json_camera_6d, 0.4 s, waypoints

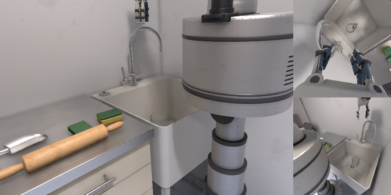R -23 -429 1158, 3 89 45, -24 44 -86, 69. Camera 722, -6 -93 -36
{"arm": {"position": [-0.023, -0.429, 1.158], "rotation": [0.969, 0.079, -0.233, -0.244, 0.443, -0.863], "gripper": 0.069}}

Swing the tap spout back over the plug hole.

{"arm": {"position": [0.027, -0.452, 1.236], "rotation": [1.000, -0.003, -0.015, -0.011, 0.482, -0.876], "gripper": 0.057}}
